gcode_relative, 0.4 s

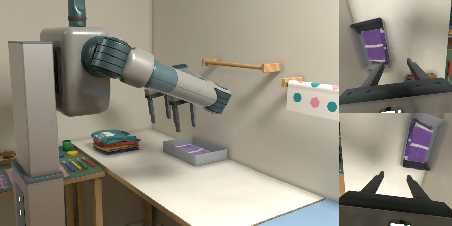R 585 67 214, 15 1 -99, 99 1 15, 82. L 584 281 215, 14 0 -99, -99 0 -14, 82. Base. Camera -433 -1321 631, 54 82 -20, 83 -55 1

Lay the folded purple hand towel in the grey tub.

T1 G91 G1 X-42.4 Y-47.2 Z25.5 A0.1 B1.4 C-0.1 S96.3
T2 G91 G1 X-42.6 Y-7.7 Z25.7 A0.2 B1.4 C0.1 S96.0
